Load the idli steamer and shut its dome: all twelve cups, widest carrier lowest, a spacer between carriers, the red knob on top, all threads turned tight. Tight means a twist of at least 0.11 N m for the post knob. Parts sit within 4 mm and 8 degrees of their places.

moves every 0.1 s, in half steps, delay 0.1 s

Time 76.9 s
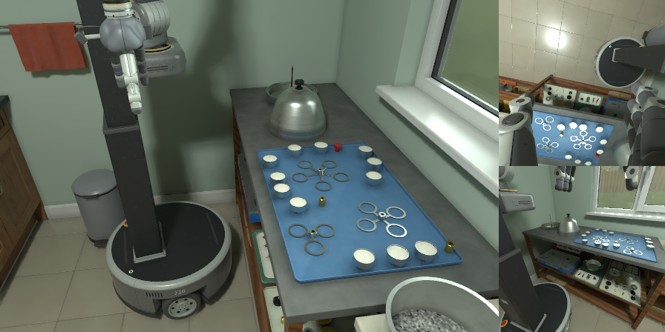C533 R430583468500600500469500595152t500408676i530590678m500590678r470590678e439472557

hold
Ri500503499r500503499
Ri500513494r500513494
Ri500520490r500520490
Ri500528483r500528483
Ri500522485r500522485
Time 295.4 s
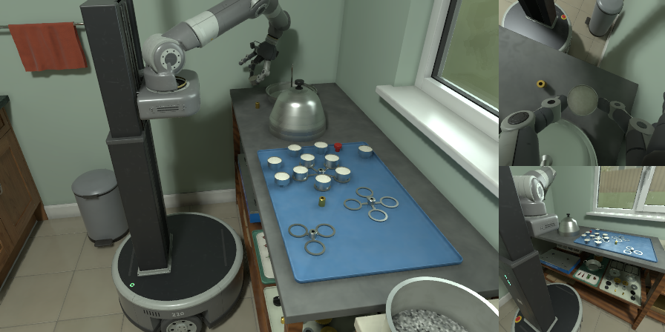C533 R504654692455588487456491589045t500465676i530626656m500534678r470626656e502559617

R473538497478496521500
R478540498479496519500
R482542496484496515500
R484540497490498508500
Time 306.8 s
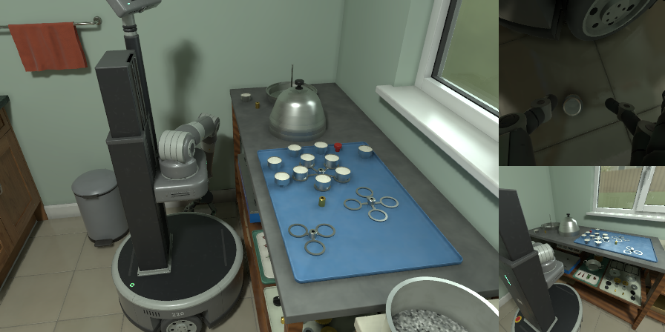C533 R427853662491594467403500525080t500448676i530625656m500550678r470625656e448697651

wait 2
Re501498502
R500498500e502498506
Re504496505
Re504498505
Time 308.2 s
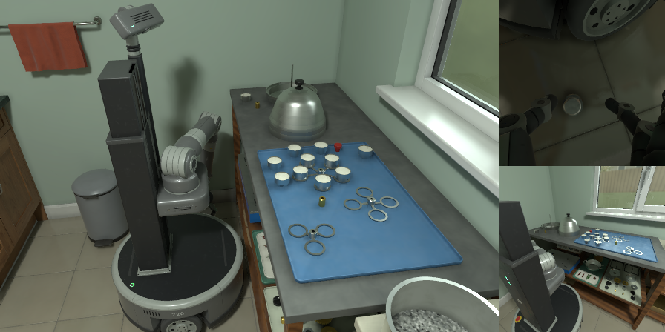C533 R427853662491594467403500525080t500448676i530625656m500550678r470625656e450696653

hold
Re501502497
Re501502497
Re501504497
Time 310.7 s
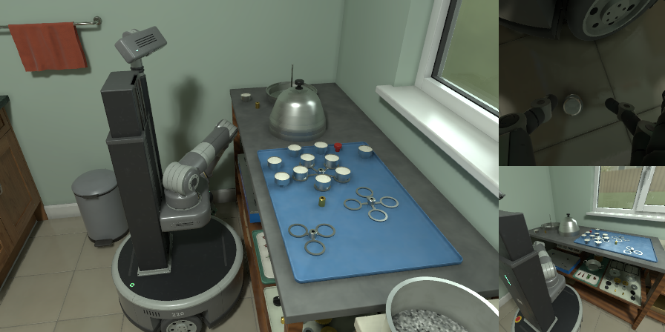C533 R427853662491594467403500525080t500448676i530625656m500550678r470625656e471706645

R500500500500504496500t500502500m500497500r500499501e524518489
R501502502500512489500t500506500i500497503m500492500r500496503
R501502502499518485500t500502500i500500501m500497500r500500501
R501502502500520483500t500506500i500497503m500492500r500497502
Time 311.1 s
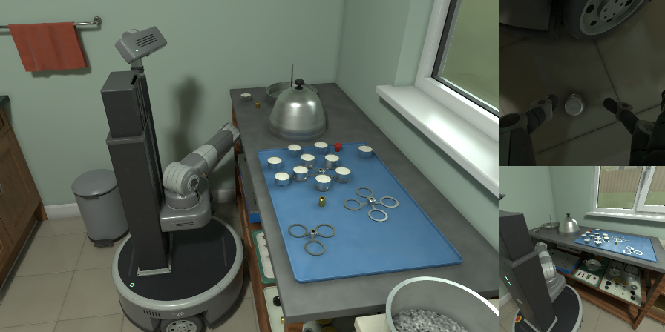C533 R428854662495594467406507532071t500451676i530624658m500545678r470622659e472708645

R501502502502522482500t500501500i500501499m500501500r500502498
R503502501501524480500
R501502502500528478500t500499500
R501502502502530478500
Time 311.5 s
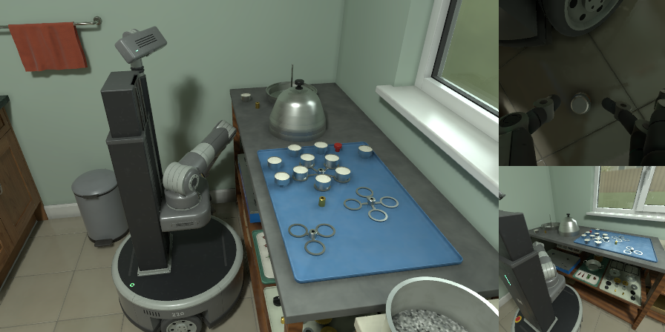C533 R428854663503595468416520550070t500452676i530623659m500546678r470624657e465706648

R501502504504530477500
R503502503505530474500
R501502504505532474500
R501502504507534474500
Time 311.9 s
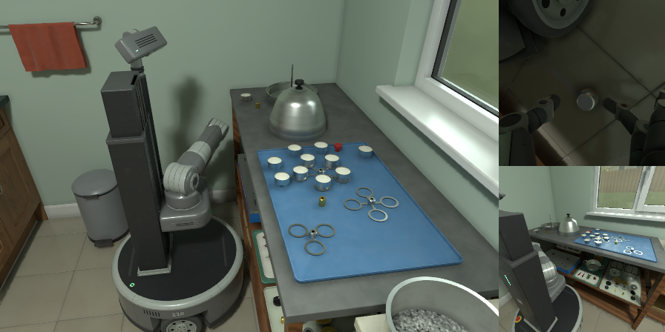C533 R429855663513594469435532569071t500452676i530623659m500546678r470624657e456704651

R501502504509534473500e459500511
R503502503509534473500
R503504501509534473500
R503504501511534472500
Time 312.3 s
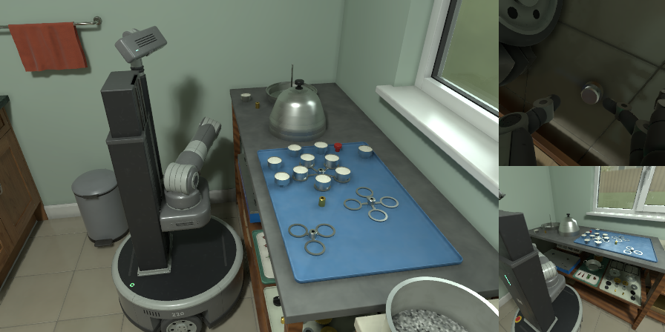C533 R430855664526592471467537587071t500452676i530623659m500546678r470624657e446704653

R501502504514532474500
R503502503514532474500
R503502501514532475500
R503504501514530475500
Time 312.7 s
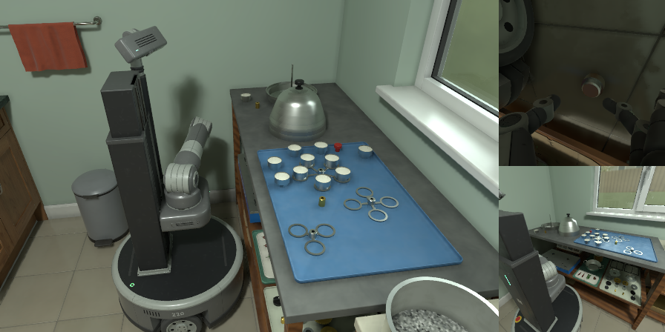C533 R431856665535589472494532595071t500452676i530623659m500546678r470624657e436704655

R501502504515530477500
R501502504515528477500
R503502503515526477500
R501504502516524479500
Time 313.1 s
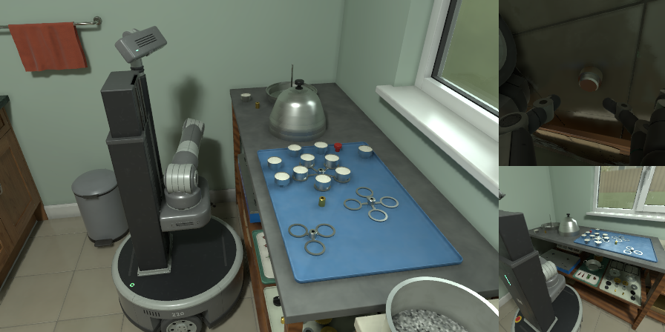C533 R431856665545585473520520596071t500452676i530623659m500546678r470624657e427707655

R503502501516522481500
R501502502515518484500
R501502502511516485500
R503502501510516488500
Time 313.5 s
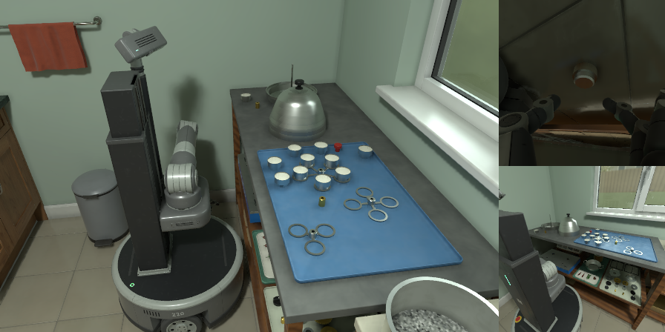C533 R432857666552582475536505593071t500452676i530623659m500546678r470624657e420709655

R503500501507512491500
R500500500505504496500
R500500500
hold
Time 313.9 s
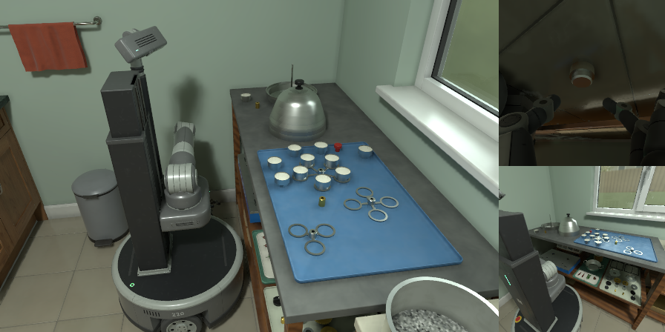C533 R432857666554581476541500591071t500452676i530623659m500546678r470624657e418709654

Rt500501500i500502498m500499500
R500516500t500509500m500491500
R500542500t500512500m500488500
R500556500t500512500m500488500
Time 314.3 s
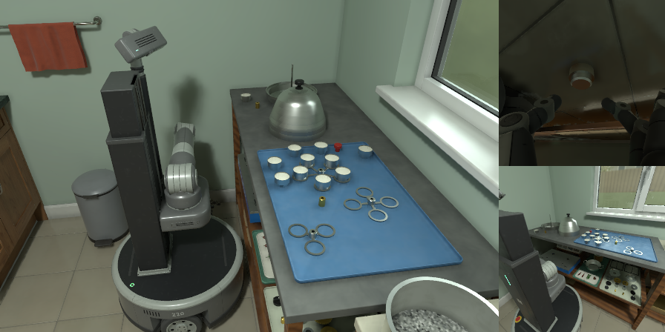C533 R432861666554581476541500591058t500458676i530622659m500539678r470624657e418714654

R500554500t500501500m500499500
R500542500t500504499i500501499m500494499r500499502
R500530500t500504500i500503497m500496500r500501500
R498518501
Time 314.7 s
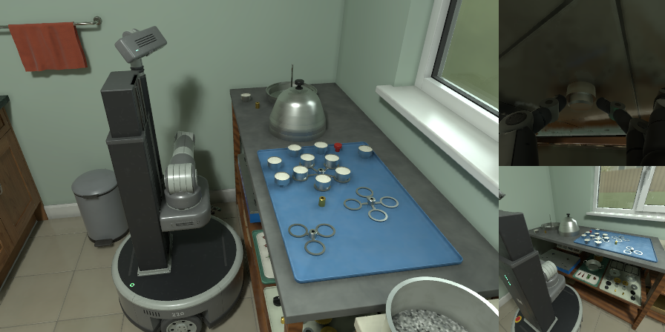C533 R432871666554581475541500591048t500462676i530621660m500534678r470625657e417723654

R498510501t500502500i500503497m500497500r500499500
R501504502t500506498i500500499m500489497r500496503
Rt500511497i500496503m500482495r500493506
Rt500512497i500494505m500482495r500493506
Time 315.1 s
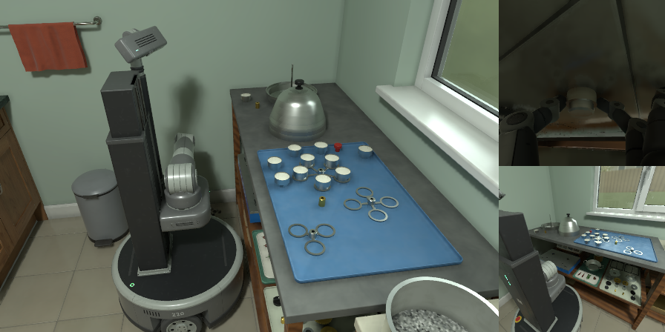C533 R432872666554581476541500591047t500463676i530618663m500533678r470617663e417724653

Rt500512497i500494505m500482495r500494505
R499500498498500501500i500493505r500495504
Rr500495503
Ri500493505
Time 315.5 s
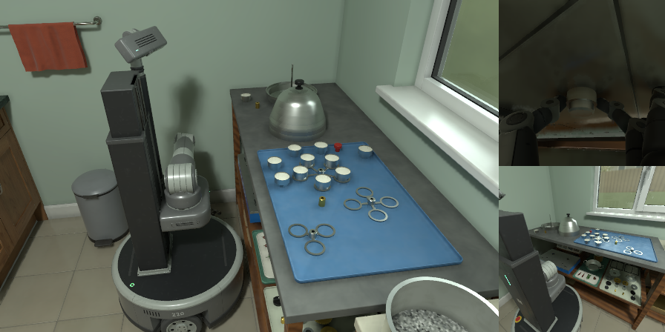C533 R432872666554581476541500591046t500463675i530615665m500533678r470610669e417724653

Ri500492505r500499501
hold
hold
Ri500499501
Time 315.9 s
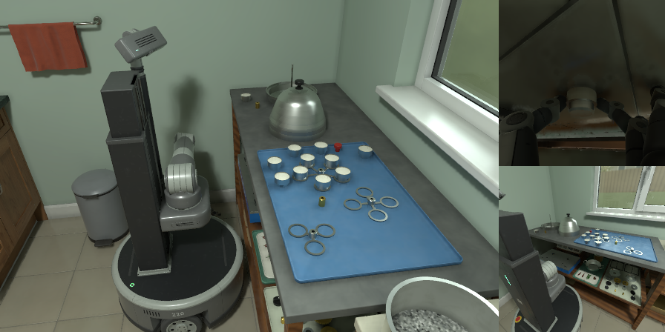C533 R432872667554581477541499591046t500463675i530613666m500533678r470606671e416724653

Ri500507495r500503498
R501502497
Ri500507494r500503498
Ri500505496r500503498
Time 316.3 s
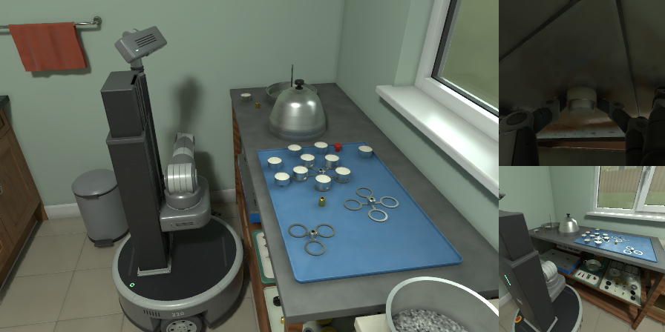C533 R432872666553581476541500591046t500463675i530620661m500533677r470609670e417724653

hold
Rr500503498
Ri500504496r500503498
hold
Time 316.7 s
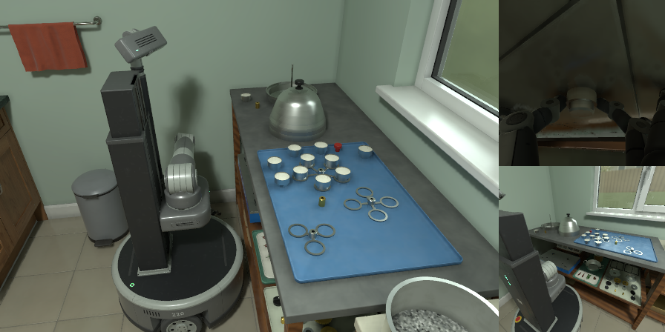C533 R432872666553581476541501591046t500463675i530624658m500533677r470612668e417724653

hold
R500498500
R500494500
R500488500e504490500
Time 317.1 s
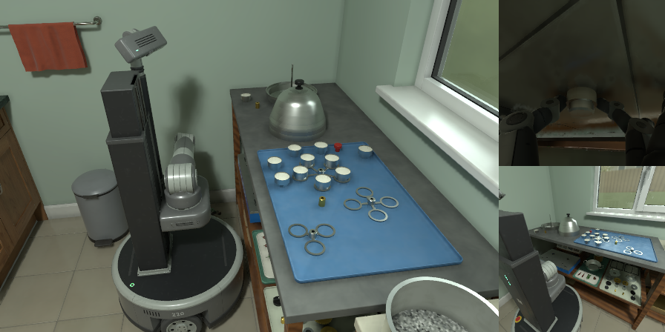C533 R432872666553581476541501591046t500463675i530626656m500533677r470613667e417724653

R500480500e504482500
R500474500e502476499
R500468500e500470500
R499462503e500464500
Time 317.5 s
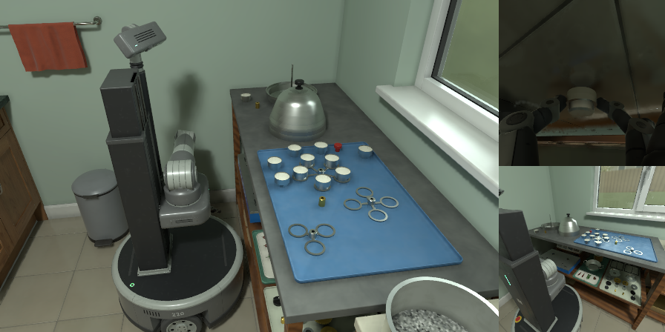C533 R432865666553581475541501591046t500463675i530626656m500533677r470613667e417718653

R500458500e498458501
R500450500e500452500
R500448500e501450502
R500452500e500454500
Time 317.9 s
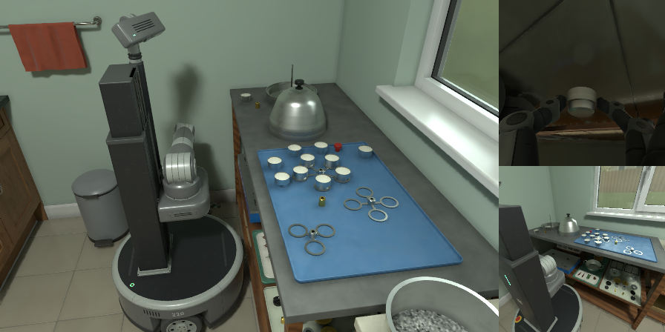C533 R432854666553581476541500591046t500463675i530626656m500533677r470613667e418708654

R499458498e500458500
R500462500e500464500
R500462500e500464500
R500460500e500462500
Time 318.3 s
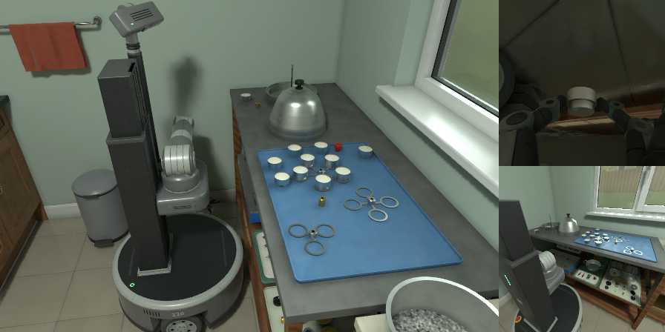C533 R432845666553581476541501591046t500463675i530626656m500533677r470613667e418699654

R500458500e500458500
R500460500e500462500
R500460500e500460500
R500464500e500466500
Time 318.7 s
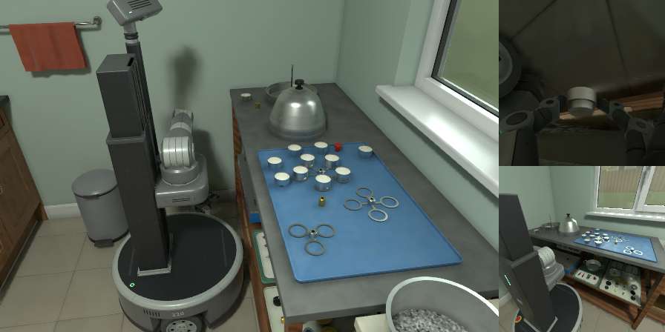C533 R432837666553581476541501591046t500463675i530626656m500533677r470613667e418690654

R502460499e500462500
R500456500e498456501
R500464500e500464500
R499466498e500468500
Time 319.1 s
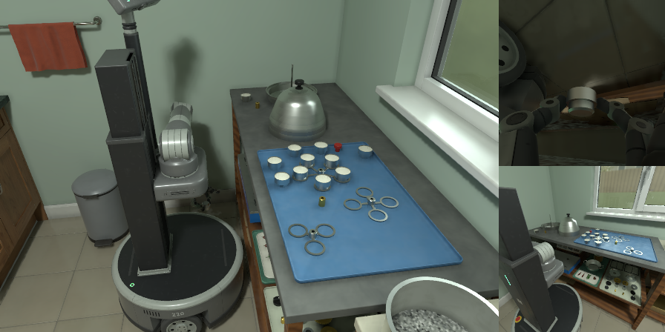C533 R432829666553581476541501591046t500463675i530626656m500533677r470613667e418682654

R500458500e500460500
R500456500e498458501
R500464500e500464500
R500466500e500466500
